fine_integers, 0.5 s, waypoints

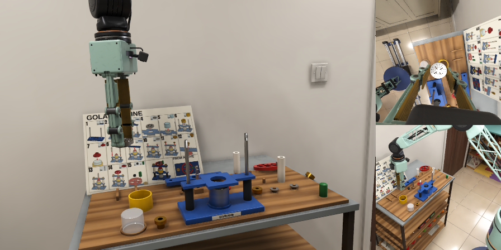R 894 123 1121, 1 1 -100, 84 -54 1, 57. Base. Camera 144 268 1270, 90 -41 -18, -42 -90 -6
89424,12276,112126,27568,15011,242,5723,0,0,0

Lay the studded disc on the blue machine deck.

80304,-5932,116425,29195,11547,74,4771,-1,5,1
